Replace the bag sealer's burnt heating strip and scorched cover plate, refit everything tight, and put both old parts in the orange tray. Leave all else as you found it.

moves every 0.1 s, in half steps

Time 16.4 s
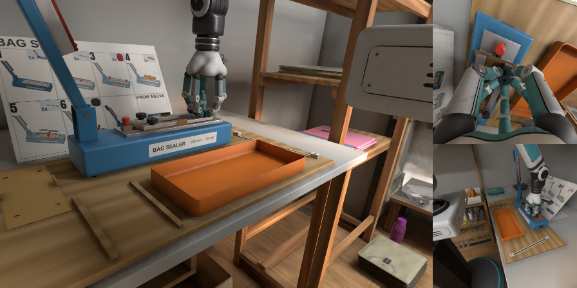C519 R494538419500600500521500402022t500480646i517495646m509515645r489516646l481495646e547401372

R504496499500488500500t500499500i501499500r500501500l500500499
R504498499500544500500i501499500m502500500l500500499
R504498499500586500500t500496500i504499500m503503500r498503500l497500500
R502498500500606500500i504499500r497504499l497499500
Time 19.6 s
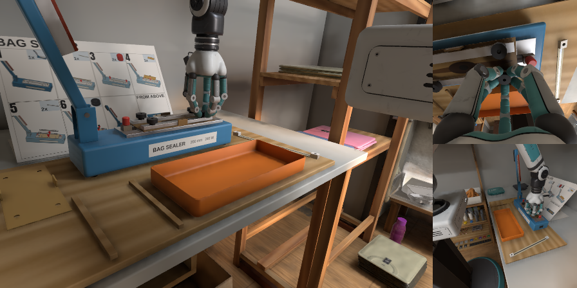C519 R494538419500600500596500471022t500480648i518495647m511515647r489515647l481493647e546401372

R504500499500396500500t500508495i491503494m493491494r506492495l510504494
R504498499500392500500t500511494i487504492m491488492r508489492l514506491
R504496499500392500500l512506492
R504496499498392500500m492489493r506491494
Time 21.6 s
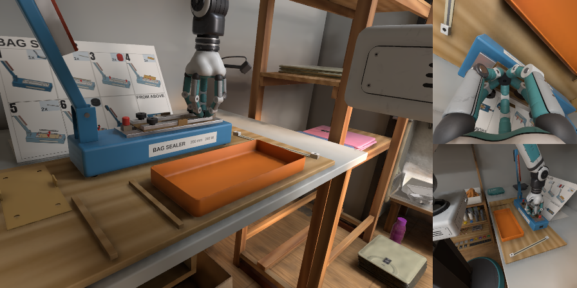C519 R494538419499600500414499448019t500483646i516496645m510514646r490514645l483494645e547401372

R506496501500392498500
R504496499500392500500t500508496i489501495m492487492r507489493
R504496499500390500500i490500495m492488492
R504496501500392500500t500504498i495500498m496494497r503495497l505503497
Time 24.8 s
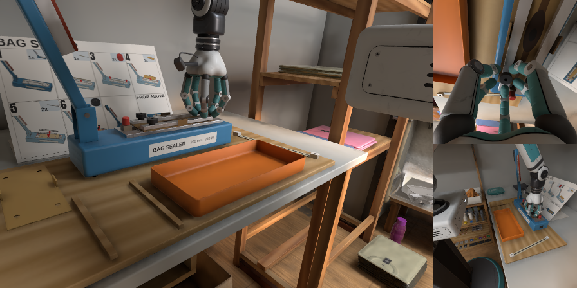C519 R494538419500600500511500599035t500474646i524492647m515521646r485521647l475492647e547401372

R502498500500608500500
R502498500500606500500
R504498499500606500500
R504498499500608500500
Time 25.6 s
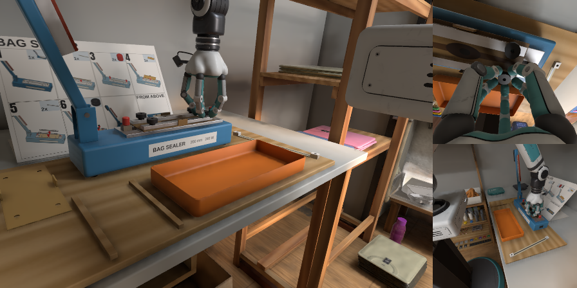C519 R494538419500600500600500497026t500478647i520494647m512516646r487517647l479494647e547401372

R502498500500498500500t500499500i495502500m497496500r503496500l505501500
R502498500500444500500t500501499i498500499m499499499r501498499l502500499
R504498499500408500500t500505497i493502496m496495497r504495496l506502496
R504498499500394500500t500509496i488503493m494490494r507491494l511504493
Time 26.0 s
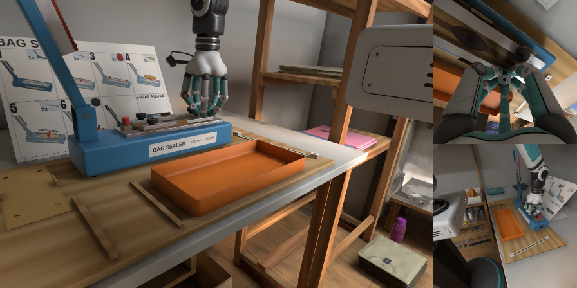C519 R494538419500600500591500541020t500480646i518495646m510515646r490513645l483493646e547401372

R502498500500392500500t500510496i485504492m492488493r508490493l514505492
R502496500500392500500t500509496i486503492m493489493r506491494l513505493
R504496499500392500500l512505493
R504496499500392500500
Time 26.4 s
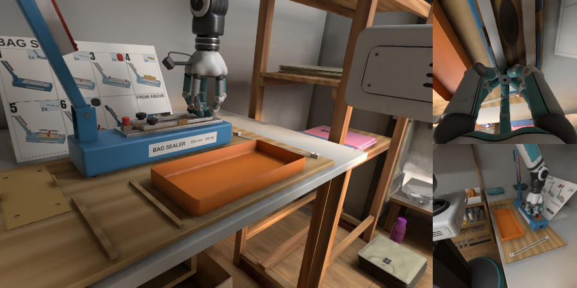C519 R494538419500600501535499594018t500481646i518496646m509515646r491513645l484494645e547401372

R504496499500392500500m494488492
R503496497498392500500
R503496497498392500500
R505496497500392500500
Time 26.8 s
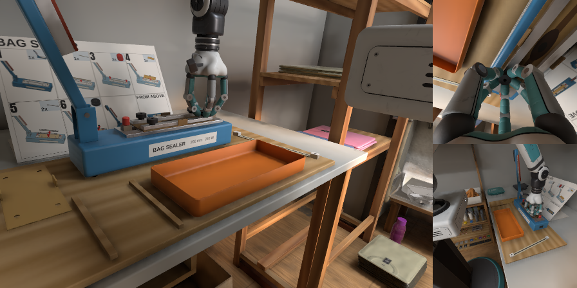C519 R494538420500600500457500590018t500482645i518496646m509515645r491513645l484494645e547401372

R505496497500392500500
R505496497500392500500
R506496499500392500500
R506496499500392498500
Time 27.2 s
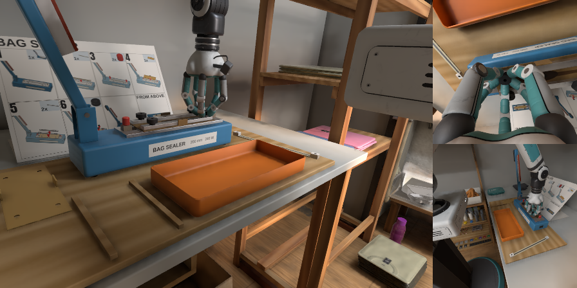C519 R494538420499600500405499532019t500482645i518496646m509515645r491513645l484494645e547401372

R506496499500392498500
R506496499498392500500
R508496498498392500500
R508496498500392500500m495486493l511505494
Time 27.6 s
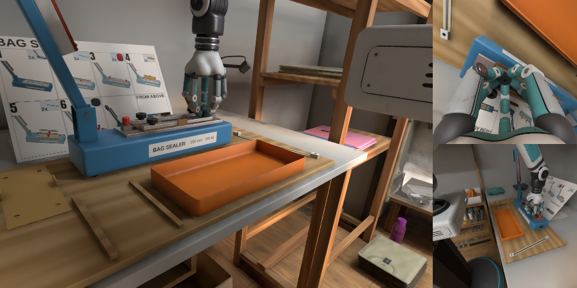C519 R494538419500600500411499455019t500482645i517496646m509515645r490514645l483494645e547401372

R506496499500392500500
R506496499500392500500
R506496501500392500500
R506496501500392500500t500505497i492501496m496491495r505494496l508503496
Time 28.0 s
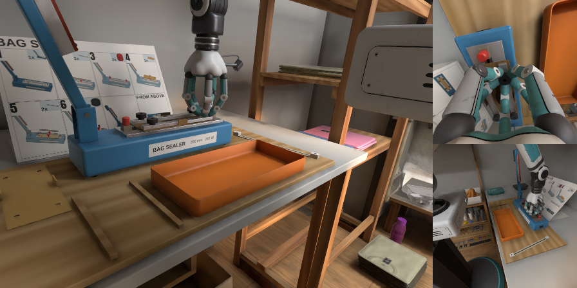C519 R494538419500600500470499405019t500482645i517496646m509515646r490513645l483494646e547401372

R506496501500392500500t500501499i498500499m499498499r501498499l502501499
R506496501500402500500t500499500i501500500m500501500r500501500l499500500
R506496501500440500500m501501500r500501500
R506498501502490500500t500499500i501500500r500501500
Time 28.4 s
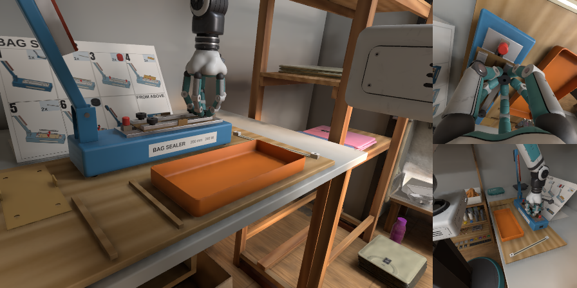C519 R494538419500600500524500403022t500480646i518496646m509517646r488515646l481493647e547401372

R504498501502546500500i501499500m502500500l500500499
R504498499500588500500t500496500i504498500m503502500r499503499l498499499
R504498499500606500500m503503500r498503499l497499499
R502498501500608500500m502503500r497503499l496499499
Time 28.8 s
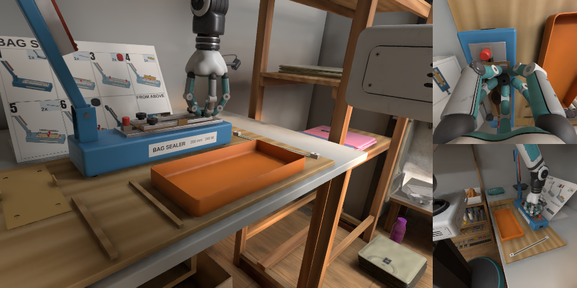C519 R494538419500600500463500407029t500477646i521495646m512518646r488518645l478493646e547401372

R502498501500608500500l498499500
R502498500500608500500i502499500m501502500r499501500
R502498500500608500500t500499500m502501500r499501501l499500501
R502498500500608500500t500498501i502498501m502501501r499501502l499500501
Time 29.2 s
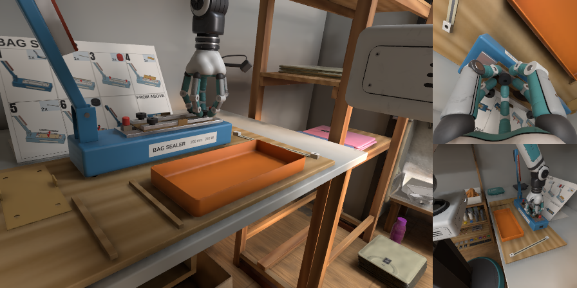C519 R494538419500600500408500461032t500476646i523494646m514520646r486519645l476492646e547401372

R504498499500608500500m502501501r499502502
R504498499500608500500
R502498500500608500500i501499500
R502498500500608500500
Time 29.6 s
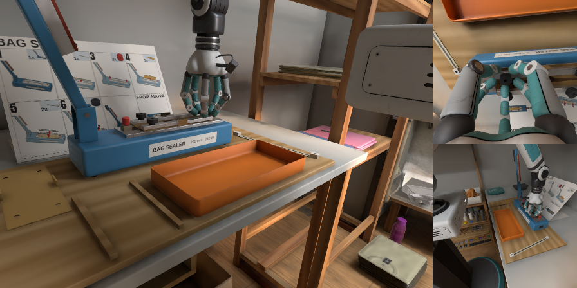C519 R494538419500600500408500539035t500475647i524492646m515521647r485521647l476492647e547401372

R502498500500608500500
R504498499500608500500
R504498499502608500500
R502498500502608500500
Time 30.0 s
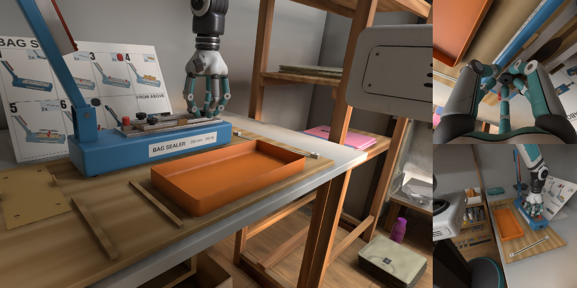C519 R494538419500600500464500593035t500474647i525492646m515521647r485521647l476492647e547401372

R502498500500608502500
R502498501500608502500
R504498501500608500500
R504498499500608500500
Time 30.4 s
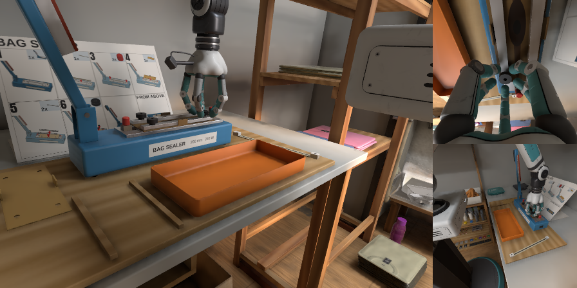C519 R494538419500600500541500591035t500474647i525492646m515521647r485521647l476492647e547401372

R502498500500608500500
R502498500500608500500
R502498500500606500500
R504498499500606500500
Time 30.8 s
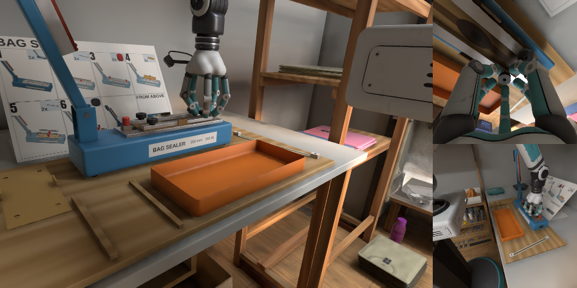C519 R494538419500600500594500535035t500474647i525492646m515521647r485521647l476492647e547401372

R504498499500608500500t500501500i499500500m499499500r501499500l501500500
R504498499502608500500t500505500i496501500m497496500r503496500l504501500
R502498500502606500500i493502500l505501500
R502498500500572500500t500505500i496501500m497496500r503495500l505502500
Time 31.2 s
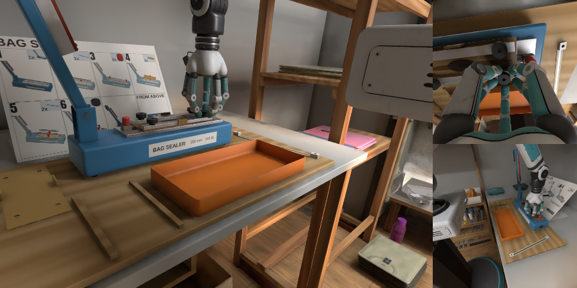C519 R494538419501600500592499460027t500479647i521493647m513518647r487518647l479493647e547401372

R502498500500530502500t500505500i496502500m497496500r503495500l505502500
Rt500505500i496502500m497496500l505502500
R504498499500500500500t500502498i497501498m498497498r502497498l504501498
Rt500505496i493502496m496494495r504494495l508502495
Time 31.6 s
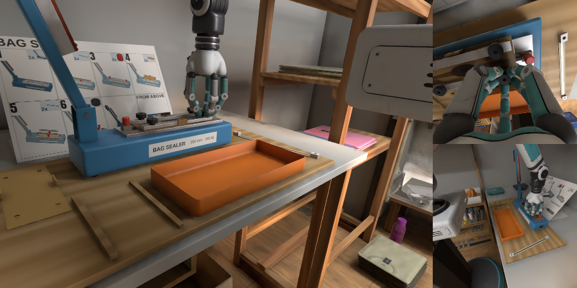C519 R494538419500600500589500455021t500481647i518494646m510514646r490515647l482494647e547401372

R504498499500496500500t500507495i491503494m495493494r506492494l510503493
R504496499500464500500t500508496i491503495m495493495l511503494
R504496499500424500500t500507497i492502496m496495497r505494496l510502495
R504496499500400500500m495494497r505494496
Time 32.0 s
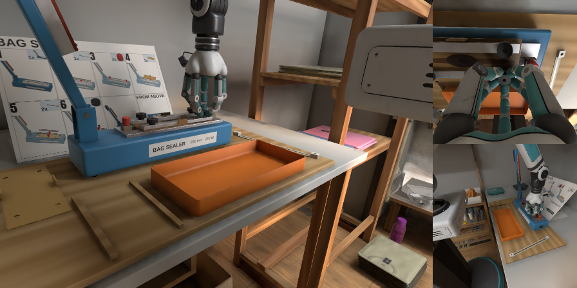C519 R494538419500600500599500489019t500481646i517495645m510514645r490513645l483494646e547401372

R504496499500392500500t500508496i490502495m494493496r506492495l511503494
R504496499500392500500t500510495i488503494m493491494r507491494l513504493
R504496499500392500500
R504496499500392500500
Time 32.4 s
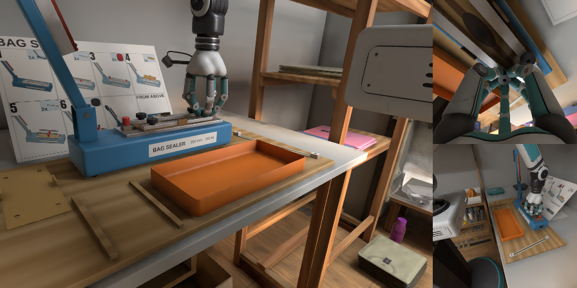C519 R494538419500600501577499563018t500482646i517495645m510513645r490513645l483494646e547401372

R504496499498392500500i488502494
R504496499498392500500
R504496499500392500500
R505496497500392500500
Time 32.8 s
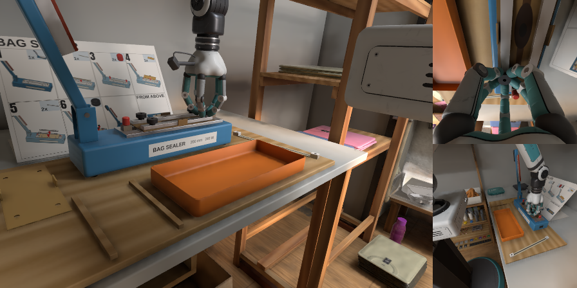C519 R494538420500600500509500600018t500482646i517495645m510513645r490513645l483495645e547401372

R505496497500394500500
R506496499500394500500i487501493l513502493
R506496499500392498500
R506496499500392498500
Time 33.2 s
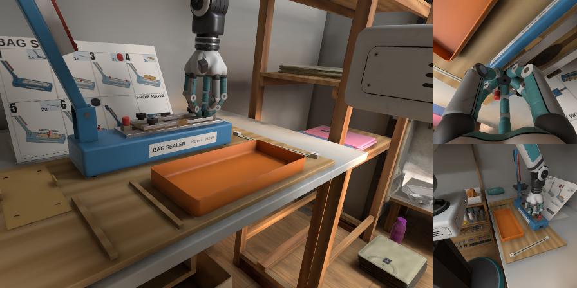C519 R494538419500600500436500577018t500482646i517495645m510514646r490514645l483495645e547401372

R506496499500392500500
R506496499500392500500
R506496499500392500500
R506496499500392498500
